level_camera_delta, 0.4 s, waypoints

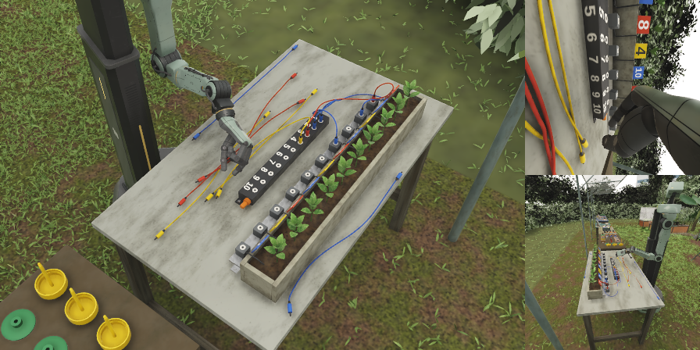R -103 1391 1167, -33 61 -72, 90 -2 -43, 8, tips 20 37 149, 21 75 150, 8 52 90, -13 48 80. Base. Camera 2270, 0 77 63, 100 0 0

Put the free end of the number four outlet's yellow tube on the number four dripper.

R470517467486471504501t500500500i500500500m500500500r500500500 B500500500
